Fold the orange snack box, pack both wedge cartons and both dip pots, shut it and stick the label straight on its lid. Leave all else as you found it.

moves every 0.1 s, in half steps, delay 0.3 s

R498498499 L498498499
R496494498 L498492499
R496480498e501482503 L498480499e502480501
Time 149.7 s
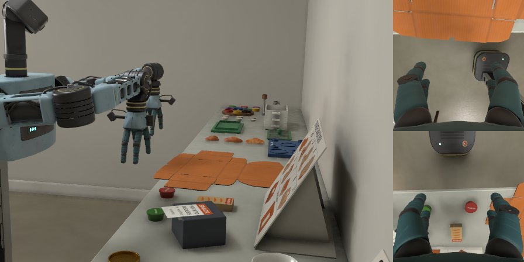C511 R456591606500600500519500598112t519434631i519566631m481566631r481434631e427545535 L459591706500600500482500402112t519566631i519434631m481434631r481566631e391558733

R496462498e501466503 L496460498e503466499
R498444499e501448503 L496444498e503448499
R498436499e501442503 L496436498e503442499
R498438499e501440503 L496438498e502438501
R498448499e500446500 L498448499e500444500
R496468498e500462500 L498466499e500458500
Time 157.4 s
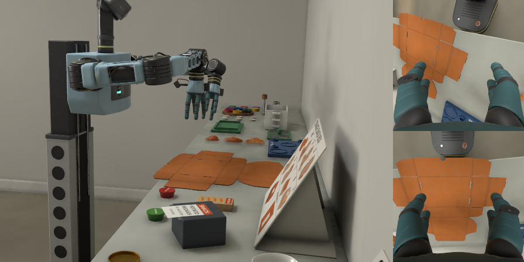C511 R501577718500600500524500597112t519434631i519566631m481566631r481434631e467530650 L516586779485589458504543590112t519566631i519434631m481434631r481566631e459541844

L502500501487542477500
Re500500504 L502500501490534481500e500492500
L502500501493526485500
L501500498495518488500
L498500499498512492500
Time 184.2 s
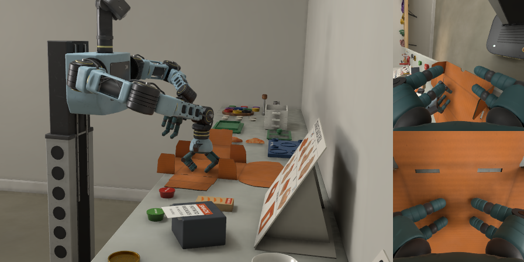C511 R507628687500600500403500524037t519473611i519527611m481527611r481473611e458552632 L471600731466564432497572569047t519532616i519469616m481468616r481532615e467545839

L501500498
hold
L501524498t500495496i500504496m500505496r500495496
L499566497
L502582496t500496496i500504496m500504496
L510562494t500498499i500503499m500503499r500497499
L519524494t500493497i500511495m500511495r500489495e516502488
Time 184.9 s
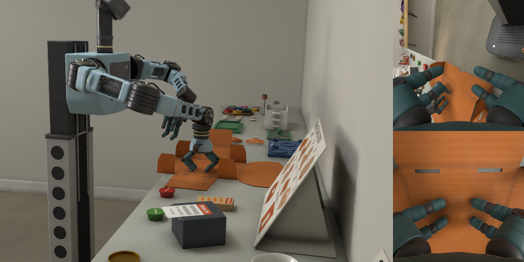C511 R507628687500600500403500524037t519473611i519527611m481527611r481473611e459552632 L471604731465565432497572569041t519528613i519471614m481471613r481529613e468546838

L524490493t500498499i500503499m500503499r500496499
L532470492t500494497i500508496m500508496r500492496
L538460489t500503501i500495501m500495501r500505501
L552458485r500506501
L567458482r500508502
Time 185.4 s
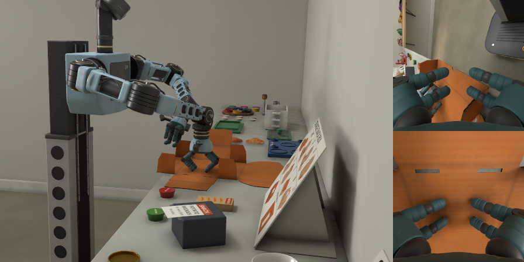C511 R507628687500600500403500524037t519473611i519527611m481527611r481473611e459552632 L475609730465565432497572570029t519523610i519478610m481479610r481522610e471548835

L580466478
L590478476t500501500r500505501
L591494475
L587508475r500505502
L573516478
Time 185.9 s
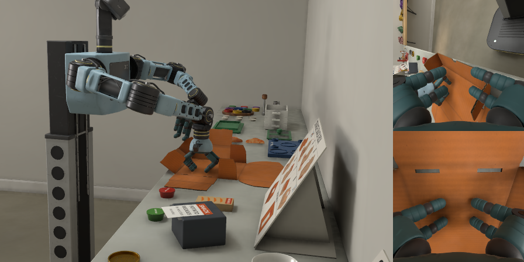C511 R507628687500600500403500524037t519473611i519527611m481527611r481473611e459552632 L487602727466565432497571570036t519526611i519474611m481474611r481526610e476546832

L557518483e525510466
L522506494499500497500r500505502e508500490
L475484504498500492500e486482522
L439464515494500481500
Ri500507504 L427454517492500473500
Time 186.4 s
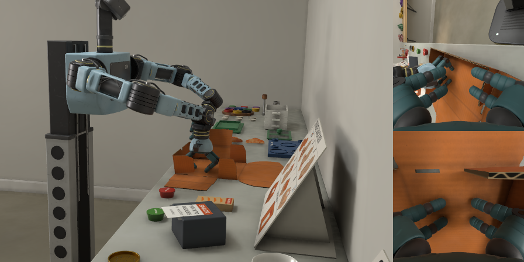C511 R507628687500600500403500524037t519473611i519527611m481527611r481473611e459551632 L501603724465565432497572570037t519527611i519474611m481474611r481527611e482548824

L461460508490500467500
L523476492489502469500r500502500
L583488477489502471500r500499499
L620496468490500472500
L631498464490500472500r500499499e542510452
